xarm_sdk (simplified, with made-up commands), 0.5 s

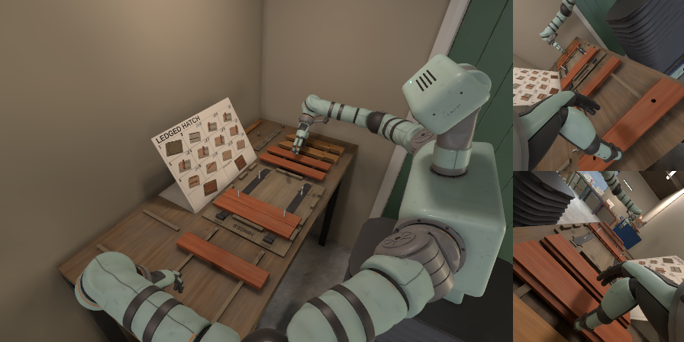R 559 -354 65, 0 12 -99, 0 99 12, 70, tips 13 -2 105, 18 81 105, 3 81 105. L 521 467 108, 0 12 -99, -4 99 12, 70, tips 13 2 104, 17 -81 106, 3 -81 105. Base. Camera 191 628 713, 41 -68 -60, -85 -52 1
right.set_servo_cartesian([558.9, -354.0, 64.7, 173.1, -0.1, -179.9])
right.set_gripper_position(739)
right.move_thumb(12.9, -2.0, 104.9)
right.move_index(17.8, 80.7, 105.2)
right.move_middle(3.4, 80.5, 105.4)
left.set_servo_cartesian([521.0, 466.6, 108.3, 173.1, 0.2, -178.0])
left.set_gripper_position(743)
left.move_thumb(12.8, 2.3, 104.3)
left.move_index(17.4, -80.9, 105.7)
left.move_middle(2.9, -80.7, 105.4)
base.move(0.0, 0.0, 0.0)

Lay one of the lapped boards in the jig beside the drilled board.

right.set_servo_cartesian([563.0, -357.2, 41.7, 173.2, -0.2, -179.5])
right.set_gripper_position(740)
right.move_thumb(13.0, -2.1, 104.9)
right.move_index(17.8, 80.8, 105.1)
right.move_middle(3.4, 80.7, 105.4)
left.set_servo_cartesian([521.4, 466.5, 108.0, 173.1, 0.2, -178.0])
left.set_gripper_position(742)
left.move_thumb(12.9, 2.3, 104.3)
left.move_middle(2.9, -80.8, 105.4)
